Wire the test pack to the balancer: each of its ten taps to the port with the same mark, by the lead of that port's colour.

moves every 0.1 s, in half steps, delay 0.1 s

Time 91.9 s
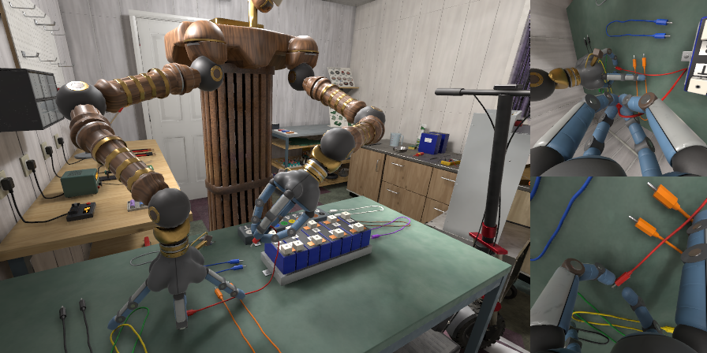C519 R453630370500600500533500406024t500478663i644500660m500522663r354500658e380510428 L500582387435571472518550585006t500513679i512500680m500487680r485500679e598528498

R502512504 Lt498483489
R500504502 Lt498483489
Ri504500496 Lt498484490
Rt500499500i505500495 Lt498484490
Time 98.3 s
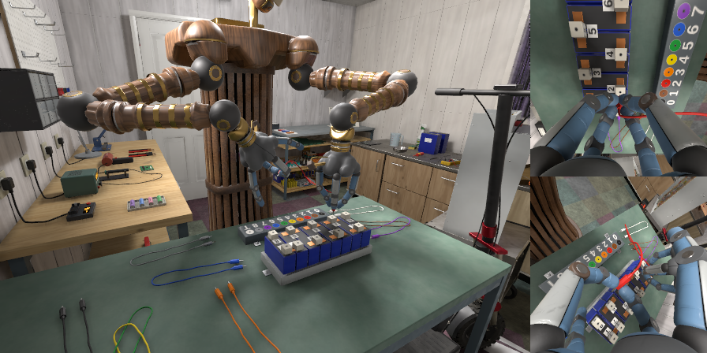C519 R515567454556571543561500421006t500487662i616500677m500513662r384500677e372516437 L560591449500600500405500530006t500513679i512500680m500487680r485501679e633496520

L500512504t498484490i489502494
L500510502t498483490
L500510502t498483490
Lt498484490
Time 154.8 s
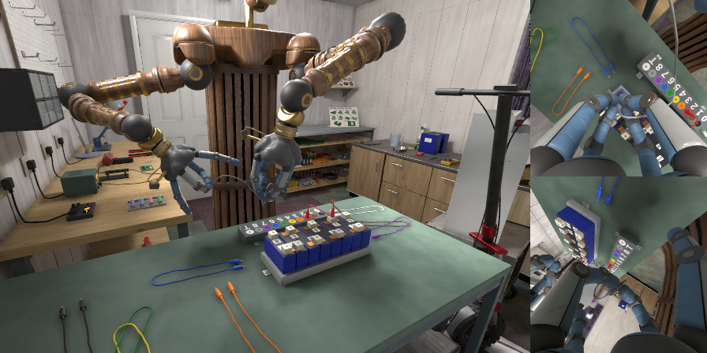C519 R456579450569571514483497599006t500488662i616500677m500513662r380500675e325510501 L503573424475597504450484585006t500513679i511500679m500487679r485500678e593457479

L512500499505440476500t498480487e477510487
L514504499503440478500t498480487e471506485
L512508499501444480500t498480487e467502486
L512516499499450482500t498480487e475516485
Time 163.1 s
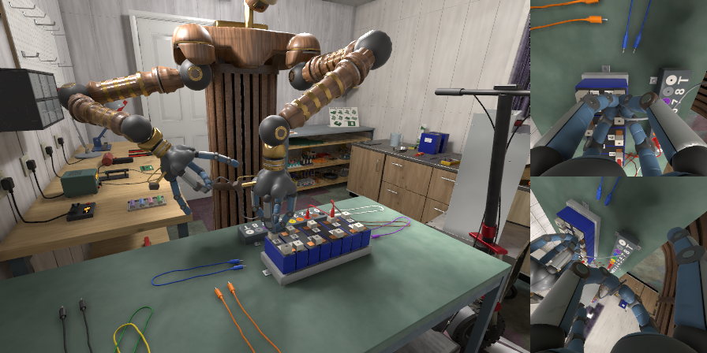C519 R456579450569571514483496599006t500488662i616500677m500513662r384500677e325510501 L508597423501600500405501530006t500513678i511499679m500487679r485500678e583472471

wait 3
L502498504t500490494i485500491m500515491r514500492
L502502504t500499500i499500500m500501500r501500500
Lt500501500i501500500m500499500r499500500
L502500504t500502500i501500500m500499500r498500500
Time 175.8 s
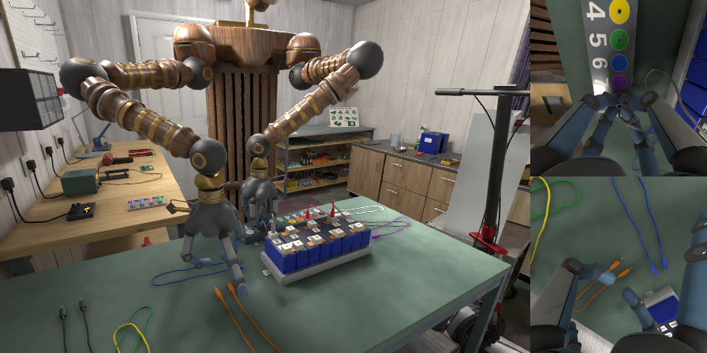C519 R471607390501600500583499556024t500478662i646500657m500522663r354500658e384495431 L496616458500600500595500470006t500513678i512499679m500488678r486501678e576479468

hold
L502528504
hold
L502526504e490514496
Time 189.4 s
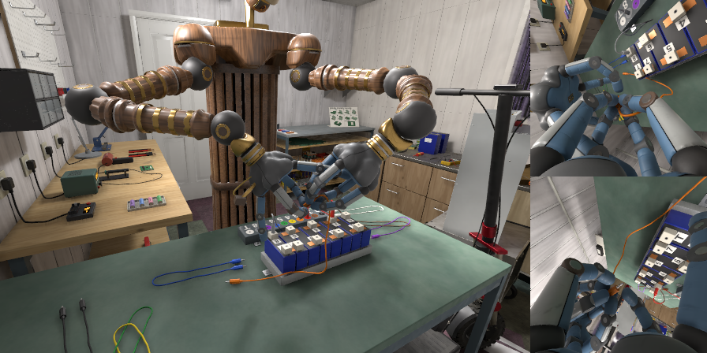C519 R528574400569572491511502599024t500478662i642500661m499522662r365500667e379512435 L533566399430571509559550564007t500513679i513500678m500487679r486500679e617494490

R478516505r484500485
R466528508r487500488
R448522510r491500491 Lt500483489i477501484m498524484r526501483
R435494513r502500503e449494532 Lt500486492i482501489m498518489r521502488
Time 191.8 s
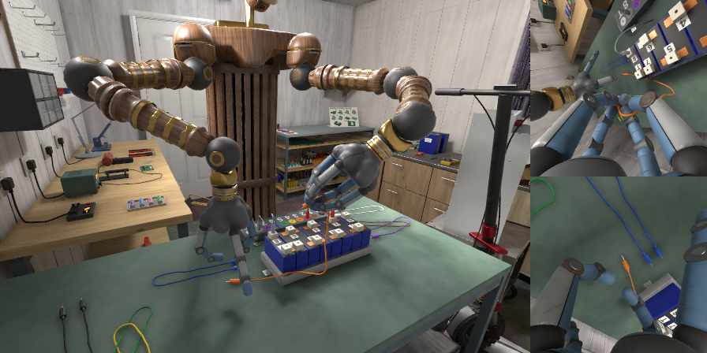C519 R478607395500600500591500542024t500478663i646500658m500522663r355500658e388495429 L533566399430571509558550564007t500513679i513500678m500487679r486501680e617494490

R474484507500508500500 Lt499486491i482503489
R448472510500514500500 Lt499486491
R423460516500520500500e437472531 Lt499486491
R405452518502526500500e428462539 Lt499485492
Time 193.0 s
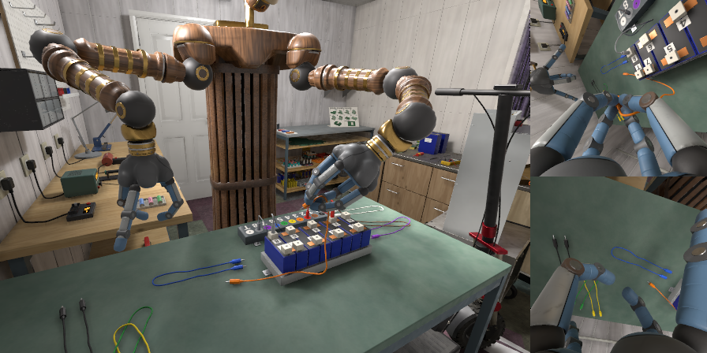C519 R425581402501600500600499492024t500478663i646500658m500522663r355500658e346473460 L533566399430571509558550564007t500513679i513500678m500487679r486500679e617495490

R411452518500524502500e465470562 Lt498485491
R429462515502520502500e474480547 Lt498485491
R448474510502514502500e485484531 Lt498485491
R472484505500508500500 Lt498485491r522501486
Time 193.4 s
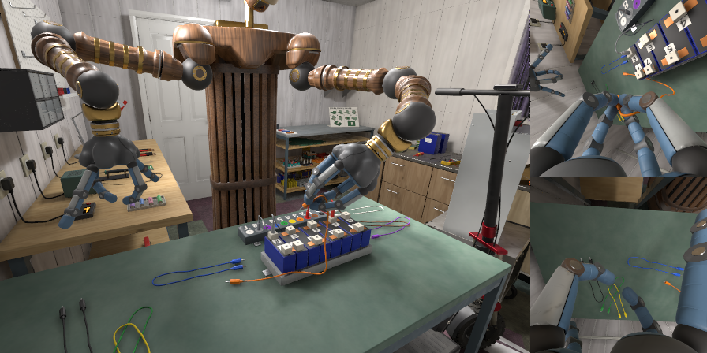C519 R405571405500600500596500474024t500478663i646500658m500522663r355500658e336466476 L532566399430571509558550564007t500513679i513500678m500487679r486500679e617495490

R490492502500504500500 Lt498485491
Lt498485491m499517490
Lt498485491
Lt498485491
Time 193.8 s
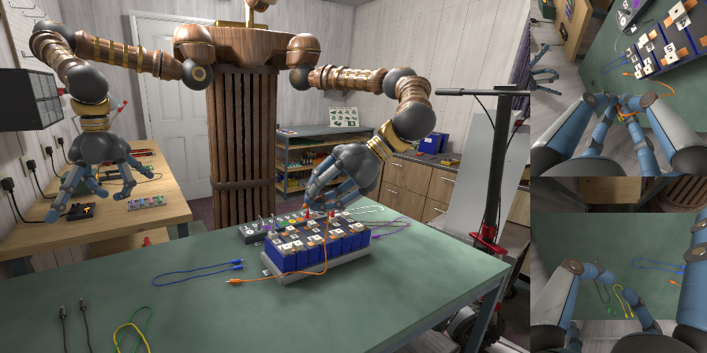C519 R401569405500600500595500470024t500478663i646500658m500522663r355500658e334465479 L533566399430571509558550564007t500513679i513500678m500487679r486500679e617495490

R502498504 Lt498485491r523501486
Lt498485491
Lt498485491
R502496504 Lt498485491
Lt498485491
Lt498485491i483503490
Lt498485491
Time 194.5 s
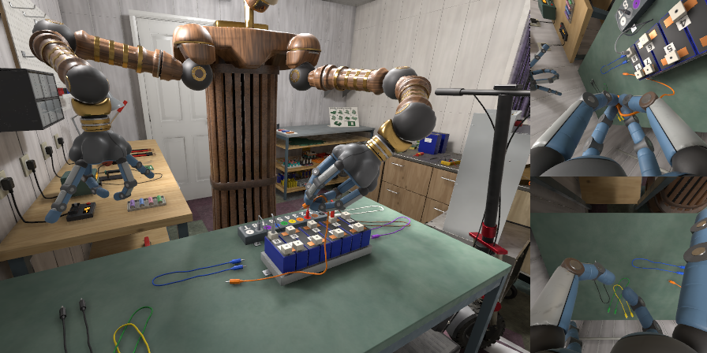C519 R401569405500600500595500470024t500478663i646500658m500522663r355500658e334464479 L533566399430571509558550564007t500513679i513500678m500487679r487500679e617495490

R502498502 L498496504t498485491
L482486503500496500500t498485491
L460472504500492500500t498485491
L436454507500490498500t498485491e490468490
L416442506498486498500t498485491e485452485
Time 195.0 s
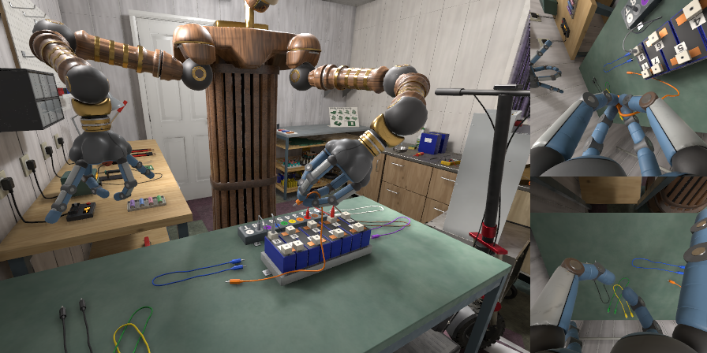C519 R401569405500600501595500470024t500478663i646500658m500522663r355500658e335464479 L526562399430571506556550567007t500513679i513500678m500487679r487500679e617493490

L404436506498484498500t498485491e479444485
L402434507500482500500t498483490i480503488m499520488r525502484e471444479
L402432507500482502500t498481488i478503486m499522486r528501482e467444480
L404430506500482502500t498479487i475502484m499525484r530501480e461438480
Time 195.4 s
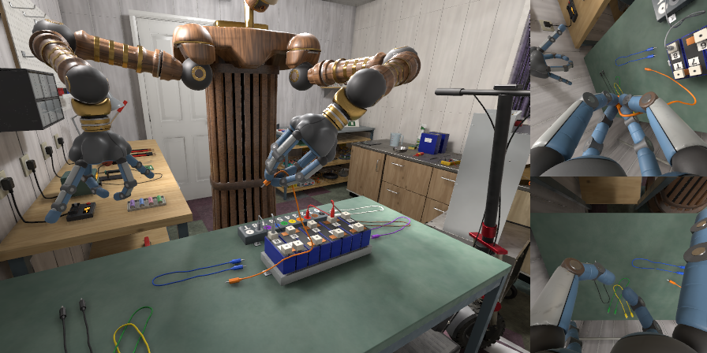C519 R401569405500600501595500470024t500478663i646500658m500522663r355500658e334464479 L505548399430572497548549573007t500513679i513500678m500487679r487500679e613480487

L412430506498482500500t498479487
L424428506498484500500t498480487
L444434507500486502500t498480487
L464444506500488502500t498480487r529502480e478458497
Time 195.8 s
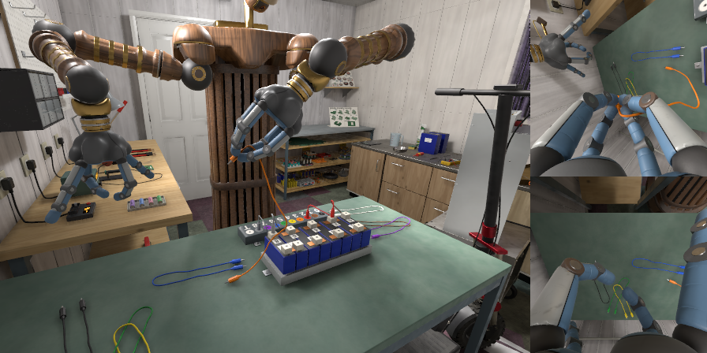C519 R401569405500600501595500470024t500478663i646500658m500522663r355500658e335464479 L486533399432572488538549578006t500513679i513500678m500487679r487500679e605465483

L478448505498492502500t498480487e486472499
L486446505498494502500t498485491i482503489m499518489r523502486e494488500
L492446504500492502500t498486491i483503490m499517490r522502487e496488502
L498446504500492502500t498485491r523502486e500488504
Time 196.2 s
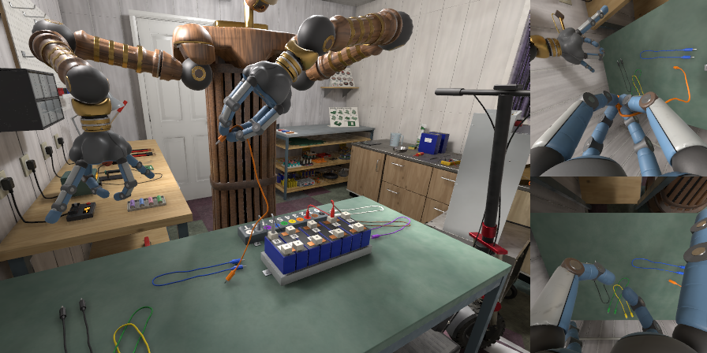C519 R401569405500600501595500470024t500478663i646500658m500522663r355500658e335464479 L481522399432571483532550581007t500513679i513500678m500487679r487500679e602457484

L500444504498492502500t498485491e504494504
L500444504498492500500t498484491e500490504
L502448504500494500500t498485491e498492502
L502454504500494502500t498484491e500504498
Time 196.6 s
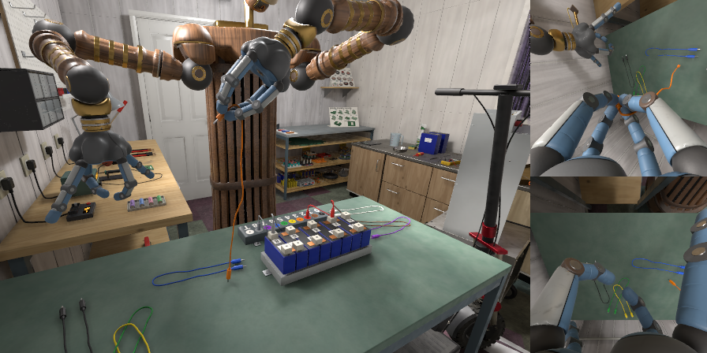C519 R401569405500600501595500470024t500478663i646500658m500522663r355500658e335464479 L481510399433571479527550582007t500513679i513500679m500487679r487500679e603452486

L500470500t498484490e498510494
L498488498t498484490
L494496498500500500500t498484490
L494500496t498484490i483503490
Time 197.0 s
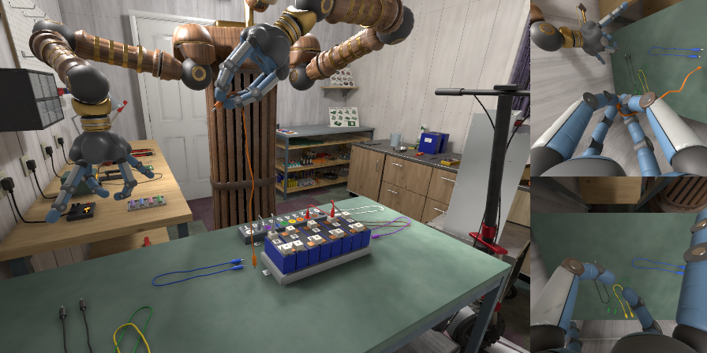C519 R401569405500600500595500470024t500478663i646500658m500522663r355500658e335464479 L480505398433571477525550583007t500513679i513500679m500486679r487500679e603452487

L492498494t498484490
L490498492t498484490
L488498491t498484490
L485498487t498484490
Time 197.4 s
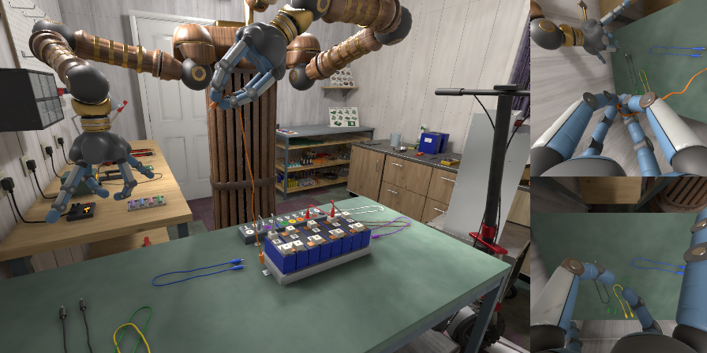C519 R401569405500600500595500470024t500478663i646500658m500522663r355500658e335464479 L478505396433571478525550583007t500513679i513500679m500486679r487500679e601453485

L483498485t498484490
L481498483t498484490
L479498479t498484490
L475498475t498484490e457506476
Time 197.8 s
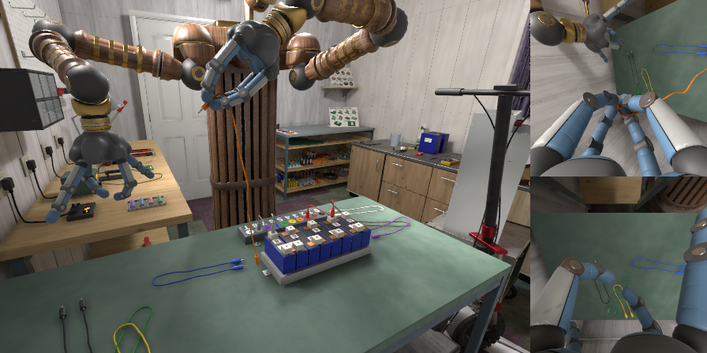C519 R401569405500600500595500470024t500478663i646500658m500522663r355500658e335464479 L474505391433571478525550583007t500513679i513500679m500486679r487500679e596454481

L473498473t498484490
L471496473t498484490i482503489m498518489r525501484
L473498473t498484490i484503490m499516490r524501485
L473498473t498484490
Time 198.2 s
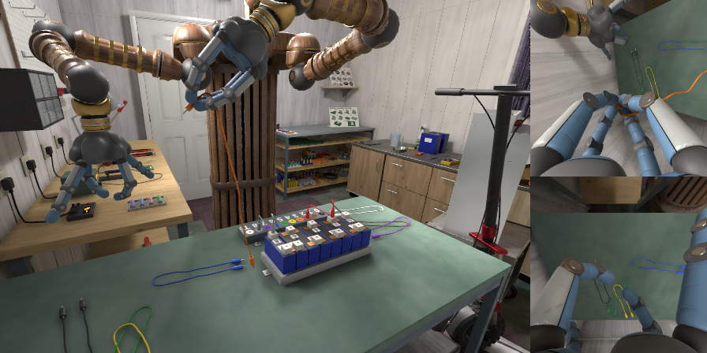C519 R401569405500600500595500470024t500478663i646500658m500522663r355500658e335464479 L467505384433571478525550583007t500513679i513500679m500486679r487500679e588456477

L473498473t498484490
L473498475t498484490i482503489m498518489r525502484
L477496477t498485490i484503490m498517490r524502485e453508482
L481496481t498485490
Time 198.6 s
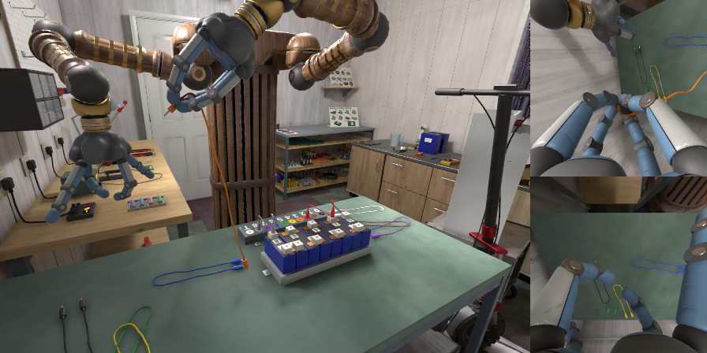C519 R401569405500600500595500470024t500478663i646500658m500522663r355500658e335464479 L461505377433571478525550583007t500513679i513500678m500486679r487500679e579459472

L483498485t498485490
R502498504 L483498487t498484491
L485498489t498484491
L488498491t498484491
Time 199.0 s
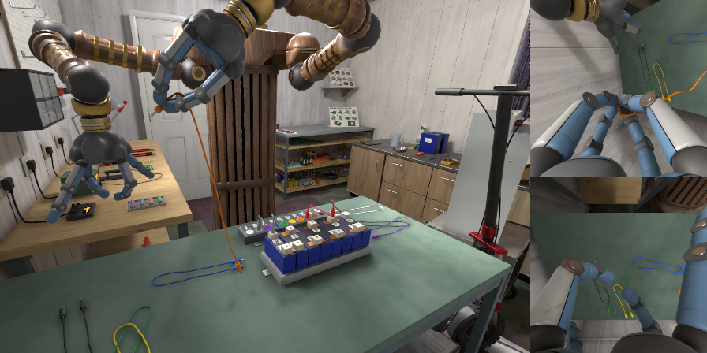C519 R401569405500600500595500470024t500478663i646500658m500522663r355500658e335464479 L457505373433571478525550583007t500513678i513500678m500486679r487500679e572460470

L492496492t498484490
L496496496t498484490
L496496498t498484490
L498498498t498484490
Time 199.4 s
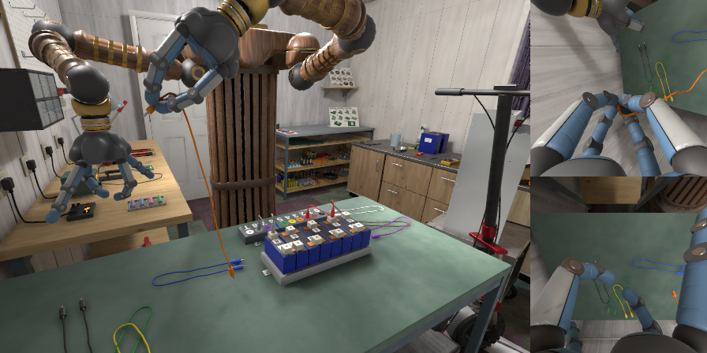C519 R401569405500600500595500470024t500478663i646500658m500522663r355500658e335464479 L455505370433571478525550583007t500513679i513500678m500486679r487500679e568461468

Lt498484490
Lt498484490
Lt498484491
L502496504t498484491
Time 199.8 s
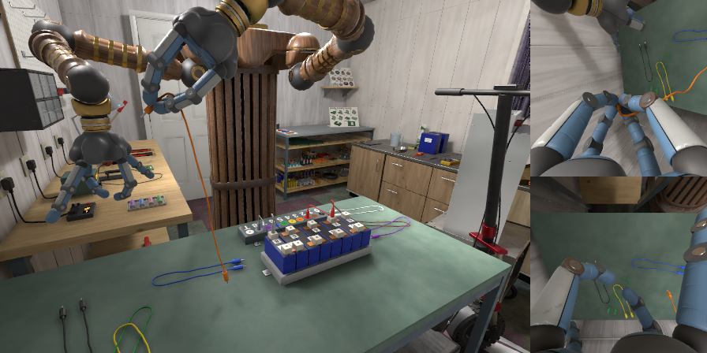C519 R401569405500600500595500470024t500478663i646500658m500522663r355500658e335464479 L454505370433571478525550583007t500513678i513500678m500486679r487500679e567462468

Lt498484491
Lt498484490
Lt498484490
L502496506t498484490i484502491
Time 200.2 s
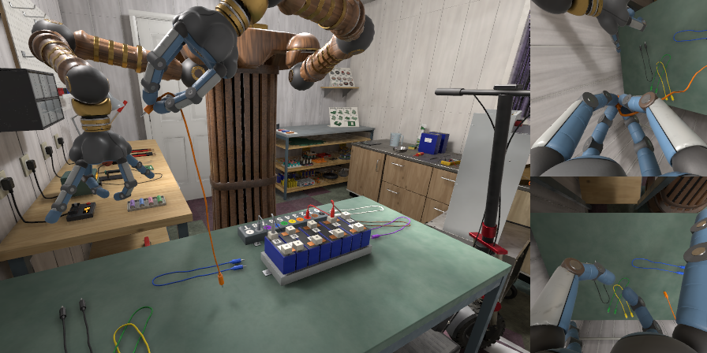C519 R401569405500600500595500470024t500478663i646500658m500522663r355500658e335464479 L454505370433571477525550583007t500513679i513500678m500486679r487500679e567462468

Lt498484491
Lt498484490
Lt498484490
Lt498484490
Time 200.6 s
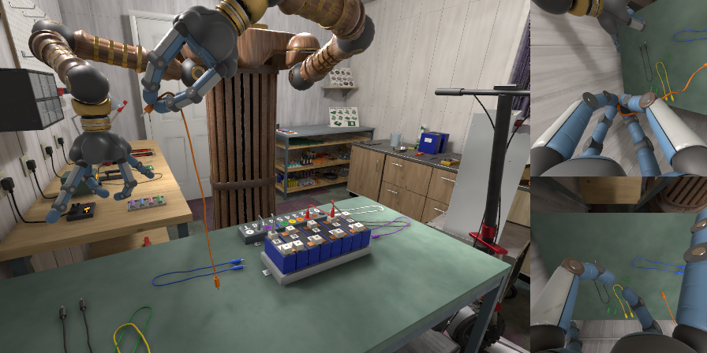C519 R401569405500600500595500470024t500478663i646500658m500522663r355500658e335464479 L454505370433571477525550583007t500513679i513500679m500486679r487500679e568462468

Lt498484490
Lt498484490i484503490
Lt498484490
Lt498484490
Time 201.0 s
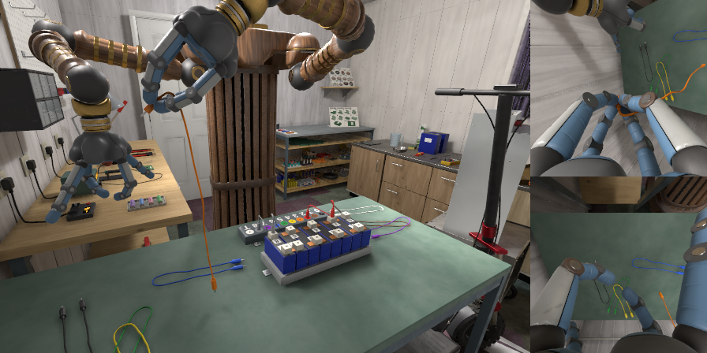C519 R401569405500600501595500470024t500478663i646500658m500522663r355500658e335464479 L454505370433571477525550583007t500513679i513500678m500486679r487500679e567462468

Lt498484490
L508512508t498484490
L516532509t497484490e508516498
L522542509t497484490e514518499
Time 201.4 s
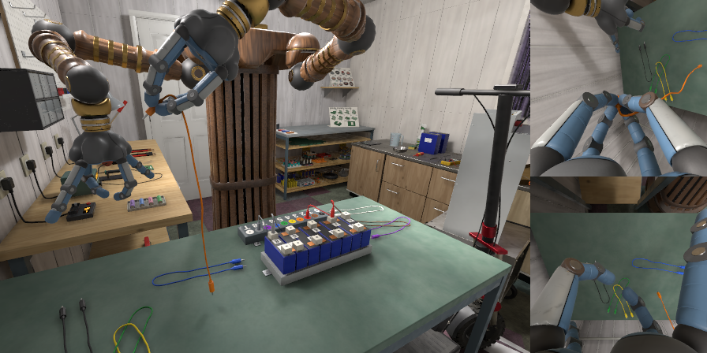C519 R401569405500600500595500470024t500478663i646500658m500522663r355500658e335464479 L455507371433571477525550583007t500513679i513500678m500486679r487500679e568462468

L525542511t497484490
L527544513t497484490
L531546513t497484490
L541552516t497484490
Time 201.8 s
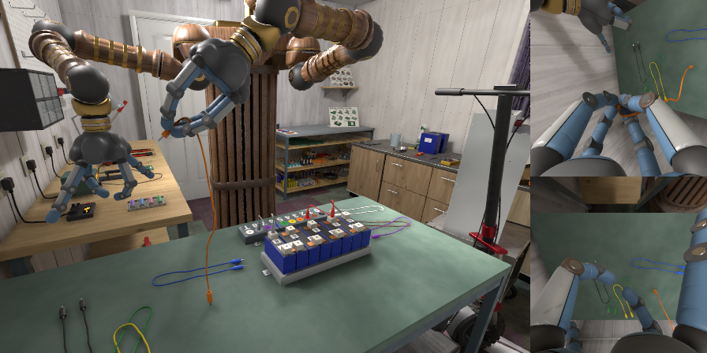C519 R401569405500600500595500470024t500478663i646500658m500522663r355500658e335464479 L461518372433571477525550583007t500513679i513500678m500486679r487500679e575466469

L555564519t497484490e544534508
L571572523t497484490e555536513
L579578526t497484490m499516491e563546519
L581582528t497484490i484503491e563554521
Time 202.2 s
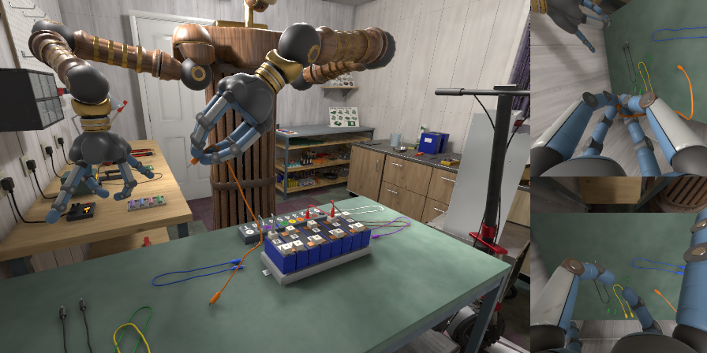C519 R401569405500600501595500470024t500478663i646500658m500522663r355500658e335464479 L474533376433571477525550583007t500513679i513500678m500486679r487500679e586472472

L581580528t497484490e559552523
L581582528t497484490e555552525
L581582528t497484490e551558526
L579580528t497484490m498517490e549556530
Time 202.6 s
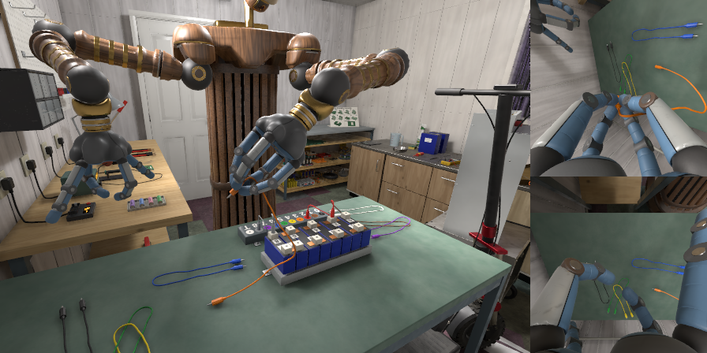C519 R401569405500600500595500470024t500478663i646500658m500522663r355500658e335464479 L491551382433570477525550583007t500513679i514500679m501486679r487500679e601482479

L581582528t497484490e548556534
L577576526t497484490e539558530
L569568523t497484490i483503490r525502484e531548527
L553554520t497483489m498518489e521538519
